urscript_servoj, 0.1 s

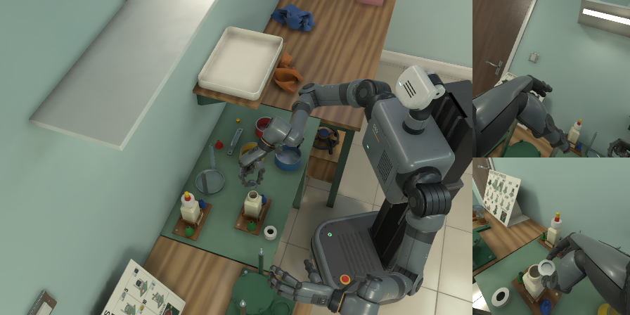R joints 30 46 -34 128 36 -78 80, 553 -73 183, 2 47 -88, 99 -15 -5, 18, tips 16 23 123, 26 69 124, 6 45 63, -13 42 57. L joints 7 25 38 124 86 -72 30, 525 331 338, 32 -89 -31, -91 -20 -36, 96, tips 17 13 122, 29 -106 124, 6 -107 125, -18 -107 121. Torso joints 592. Base. Camera 733 793 1564, -9 -58 -81, -98 19 -3
servoj([0.5297, 0.8115, -0.5949, 2.2276, 0.6301, -1.3610, 1.4000]) # right
rq_move(208) # right
set_thumb([0.016, 0.023, 0.123]) # right
set_index([0.026, 0.069, 0.124]) # right
set_middle([0.006, 0.045, 0.063]) # right
set_ring([-0.013, 0.042, 0.057]) # right
servoj([0.1240, 0.4292, 0.6591, 2.1671, 1.4953, -1.2529, 0.5174]) # left
rq_move(0) # left
set_thumb([0.017, 0.013, 0.122]) # left
set_index([0.029, -0.106, 0.124]) # left
set_middle([0.006, -0.107, 0.125]) # left
set_ring([-0.018, -0.107, 0.121]) # left
set_torso([0.592])
set_base([0.000, 0.000, 0.0000])

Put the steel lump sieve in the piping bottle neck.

servoj([0.5083, 0.8236, -0.5878, 2.2339, 0.6460, -1.3409, 1.3743]) # right
rq_move(249) # right
set_thumb([0.018, 0.034, 0.121]) # right
set_index([0.025, 0.059, 0.122]) # right
set_ring([-0.013, 0.041, 0.058]) # right
